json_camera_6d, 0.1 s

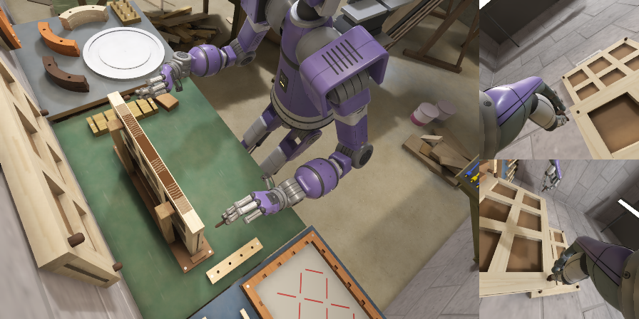R -307 -204 828, -81 44 -38, 56 40 -72, 0, tips 15 42 125, 24 52 125, 7 51 125, -10 40 66. L -26 147 671, -85 50 -16, 3 35 94, 8, tips 15 -36 124, 23 -58 125, 7 -59 125, -10 -43 56. Base. Camera 927, 15 -50 -85
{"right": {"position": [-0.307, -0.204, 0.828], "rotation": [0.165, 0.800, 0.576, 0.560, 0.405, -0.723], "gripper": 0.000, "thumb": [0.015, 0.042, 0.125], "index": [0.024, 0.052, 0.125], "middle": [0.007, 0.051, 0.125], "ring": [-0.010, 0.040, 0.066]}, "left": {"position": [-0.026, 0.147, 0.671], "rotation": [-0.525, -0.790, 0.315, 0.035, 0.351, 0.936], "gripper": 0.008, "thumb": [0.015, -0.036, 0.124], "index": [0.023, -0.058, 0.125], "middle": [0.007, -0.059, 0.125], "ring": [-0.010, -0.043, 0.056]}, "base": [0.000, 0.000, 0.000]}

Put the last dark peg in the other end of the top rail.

{"right": {"position": [-0.308, -0.200, 0.823], "rotation": [0.154, 0.804, 0.575, 0.574, 0.401, -0.714], "gripper": 0.000, "thumb": [0.015, 0.047, 0.123], "index": [0.023, 0.052, 0.124], "middle": [0.007, 0.048, 0.123], "ring": [-0.010, 0.040, 0.063]}, "left": {"position": [-0.040, 0.136, 0.676], "rotation": [-0.554, -0.767, 0.323, -0.076, 0.433, 0.898], "gripper": 0.000, "thumb": [0.016, -0.044, 0.122], "index": [0.023, -0.054, 0.124], "middle": [0.006, -0.055, 0.124], "ring": [-0.010, -0.043, 0.056]}, "base": [0.000, 0.000, 0.000]}
